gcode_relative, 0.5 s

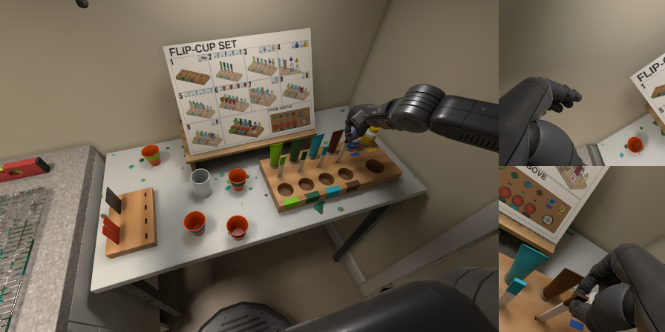R 449 -446 160, 10 -2 -99, 99 -12 10, 0, tips 16 41 124, 17 55 125, 7 45 63, -11 43 56, -22 42 51. L 582 91 513, 0 0 -100, -100 0 0, 96, tips 15 12 123, 21 -106 124, 4 -106 125, -13 -107 122, -28 -104 102. Base. Head -17 50. Camera 70 -25 616, 61 -19 -77, -29 -96 0

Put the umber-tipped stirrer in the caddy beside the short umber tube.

T1 G91 G1 X0.8 Y0.3 Z-5.9
